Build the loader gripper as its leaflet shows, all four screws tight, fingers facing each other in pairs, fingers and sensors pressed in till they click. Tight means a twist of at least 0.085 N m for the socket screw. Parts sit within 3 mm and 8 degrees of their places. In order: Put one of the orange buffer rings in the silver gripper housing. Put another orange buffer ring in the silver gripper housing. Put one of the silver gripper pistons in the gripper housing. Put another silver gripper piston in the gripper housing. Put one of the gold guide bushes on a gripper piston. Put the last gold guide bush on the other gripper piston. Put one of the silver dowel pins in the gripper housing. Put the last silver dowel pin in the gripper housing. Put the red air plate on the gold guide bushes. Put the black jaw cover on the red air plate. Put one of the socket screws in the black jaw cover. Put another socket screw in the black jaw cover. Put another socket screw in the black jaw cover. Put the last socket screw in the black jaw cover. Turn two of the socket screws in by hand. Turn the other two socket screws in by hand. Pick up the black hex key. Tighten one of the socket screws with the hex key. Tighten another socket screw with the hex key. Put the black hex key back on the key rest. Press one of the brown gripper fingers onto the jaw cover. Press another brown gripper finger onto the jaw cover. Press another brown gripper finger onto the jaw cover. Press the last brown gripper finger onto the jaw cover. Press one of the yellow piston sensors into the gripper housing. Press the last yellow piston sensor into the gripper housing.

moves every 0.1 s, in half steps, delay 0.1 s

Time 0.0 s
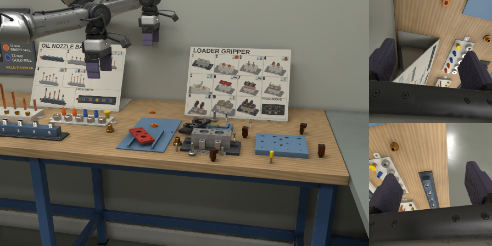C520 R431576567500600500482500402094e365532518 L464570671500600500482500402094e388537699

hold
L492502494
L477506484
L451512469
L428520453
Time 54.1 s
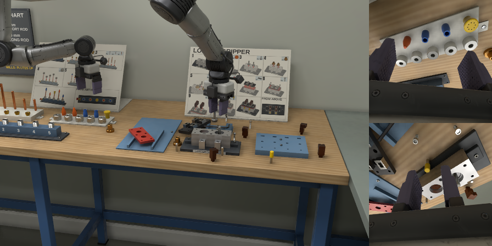C520 R527616588500600500576500435032e491517533 L401613645500600500576500435094e319574642

R497504630
R495506629
R495512619
R496520602
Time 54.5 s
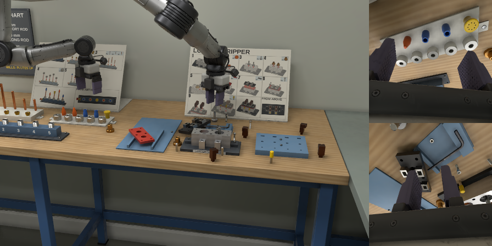C520 R526617616500600500576500435032e493530550 L401613645500600500576500435094e319574642

R499526573
R499530537
R499524512
R499512502
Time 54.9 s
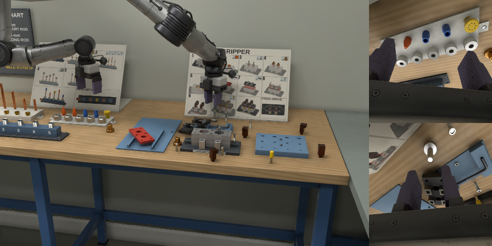C520 R526623629500600500576500435032e491538566 L401613645500600500576500435094e319574642

hold
hold
R501500498
R504504501
R509514507500502500500
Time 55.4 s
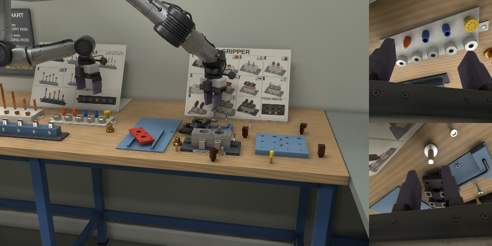C520 R526624630500600500576500435032e491539567 L401613645500600500576500435094e319574642

R511526509
R508536506
R503538502
R502530501
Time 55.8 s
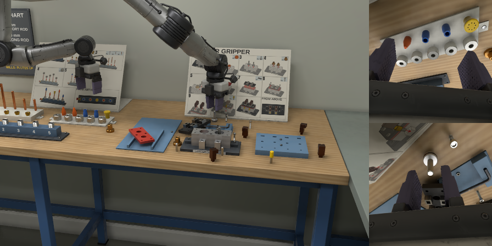C520 R528629631500600500575500434032e489542572 L401613645500600500576500435094e319574642

R500516500
R500506500
hold
hold
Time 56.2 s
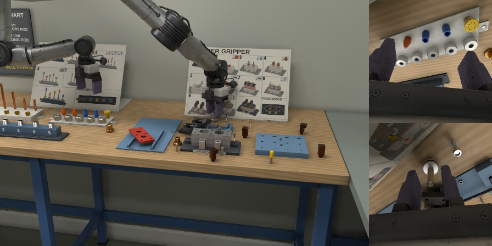C520 R528633631500600500575500434032e488544575 L401613645500600500576500435094e319574642

R500498500500500500468
hold
hold
hold
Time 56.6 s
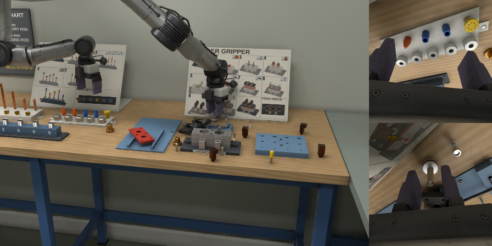C520 R528633631500600500575500434032e488543575 L401613645500600500576500435094e319574642

hold
hold
hold
hold
